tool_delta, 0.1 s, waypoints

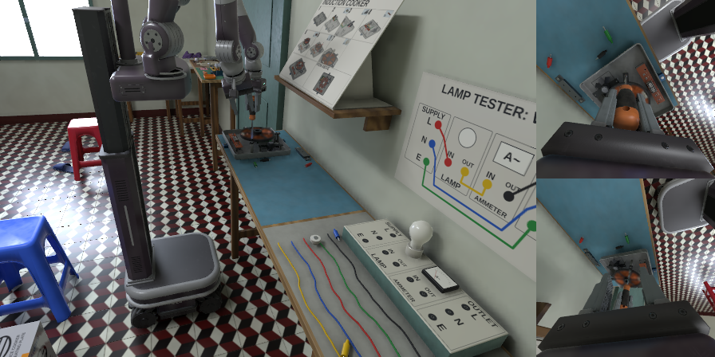R -71 334 1105, 19 90 40, -96 25 -12, 48. L -46 392 1310, 0 100 1, -90 -1 44, 33. Base. Camera 603, 2 49 87, 100 -5 0

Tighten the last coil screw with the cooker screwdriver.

R500499501500502500500 L500501503501500609490 B500501500
